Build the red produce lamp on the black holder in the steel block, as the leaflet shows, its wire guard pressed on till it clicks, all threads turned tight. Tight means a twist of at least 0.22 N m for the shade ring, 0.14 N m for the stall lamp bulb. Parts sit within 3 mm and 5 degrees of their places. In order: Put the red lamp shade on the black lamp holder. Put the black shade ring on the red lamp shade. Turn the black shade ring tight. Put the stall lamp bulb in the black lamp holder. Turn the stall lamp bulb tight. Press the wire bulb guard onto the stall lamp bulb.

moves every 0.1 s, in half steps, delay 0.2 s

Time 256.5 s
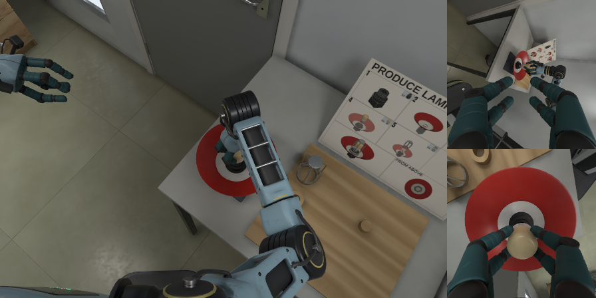C567 R507708336500600500409500459024t519481631i519521631m481522631r481480630e528656262 L407661357586551497551414500026t518521631i519479631m481479631r481521631e337637284

R497500497500634500500i502484494m502483494r502515495
R499500496500594500500i502484495m502483494r502515495
R500500497500552500500i502484495m502483494r502515495
Ri502484495m502483494r502515495
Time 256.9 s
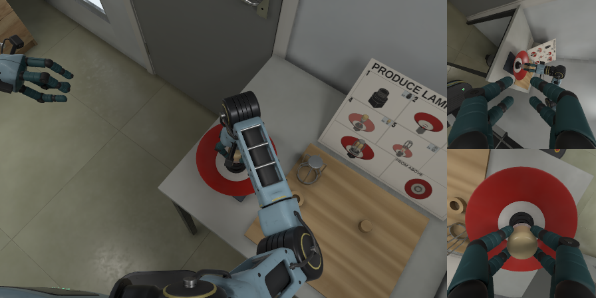C567 R507708336499600500407500538024t519481631i519521631m481522631r481480630e527657262 L407661357586551497551414500026t518521631i519479631m481479631r481521631e337636284

Ri502484494m502483494r502515495
Rt499507498i502489496m502488496r502510497
Ri502489496m502489496r502510497
Rt500504499i501495499m501494499r501505499
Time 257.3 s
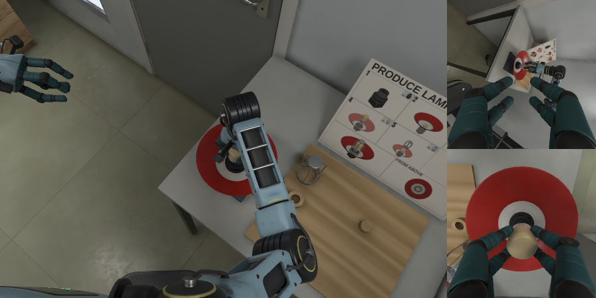C567 R507708336499600500418500558024t519481631i519521631m481522631r481480630e526658261 L407661357586551497551414500026t518521631i519479631m481479631r481521631e337636284

Rt501500500i500500501m500500501r500500499
Rt500498500i500502500m500502500r500498500
Rt500496500i500504500m500504500r500496500
Rt499493499i500506499m500507499r500493500
Rt500493500i500506500m500506500r500493501
Rt500496500i500502500m500502500r500495500
Rr500498500
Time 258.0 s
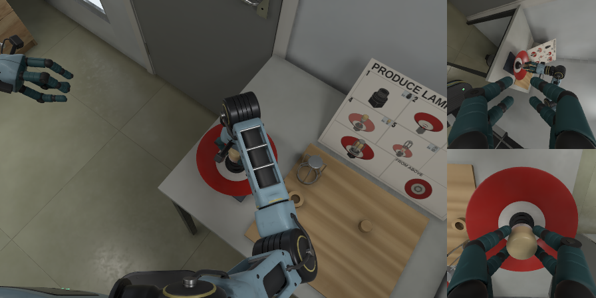C567 R507708336499600500418500558034t519476631i519526631m481526631r481476631e526658262 L407661357586551497551414500026t518521631i519479631m481479631r481521631e337636284

R499498498500472500500
R499498498500428500500r500501500
R500498497500390500500
R500498497500370500500
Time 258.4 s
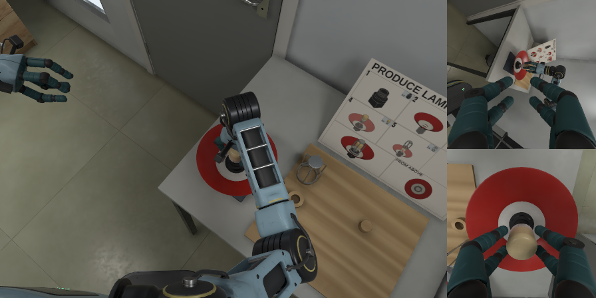C567 R507708336499600500418500557040t519472631i519528631m481529631r481471631e526658262 L407661357586551497551414500026t518521631i519479631m481479631r481521631e337636284

R500498497498364501500
R500500497498360501500
R500498497500360500500
R500498497500360500500
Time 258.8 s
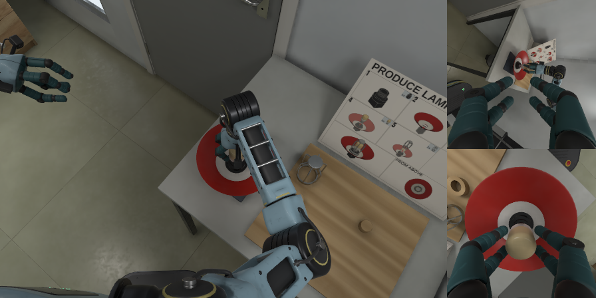C567 R507708336500600500400500502040t519472631i519528631m481528631r481472631e531653263 L407661357586551497551414500026t518521631i519479631m481479631r481521631e337636284

R500498497500360500500
R500498497500360500500
R500500497498360501500
R500498497498360501500
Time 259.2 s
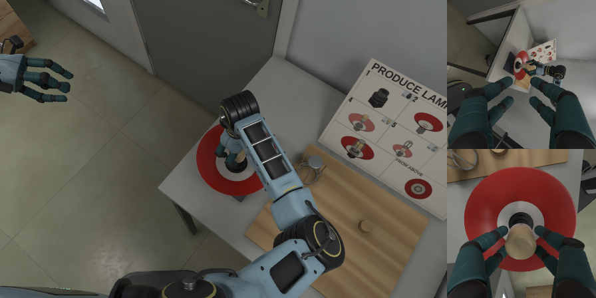C567 R507708336501600499436500423040t519472631i519528631m481528631r481472631e535648265 L407661357586551497551414500026t518521631i519479631m481479631r481521631e337636284

R500498497500360500500
R500498497501360502500
R500498497501360502500e508486506
R500498497500360500500
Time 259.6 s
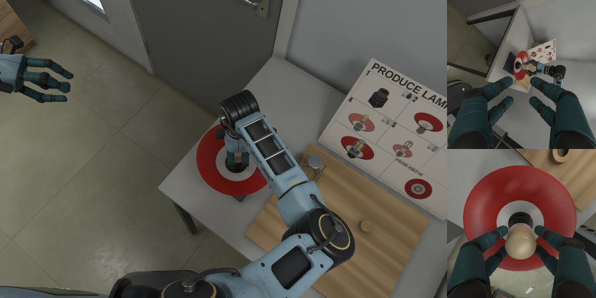C567 R507709336501600499500499400040t519472631i519528631m481528631r481472631e537644267 L407661357586551497551414500026t518521631i519479631m481479631r481521631e337636284

R499498498500358500500
R499498498500358500500
R499498498498360501500
R500498497498360501500
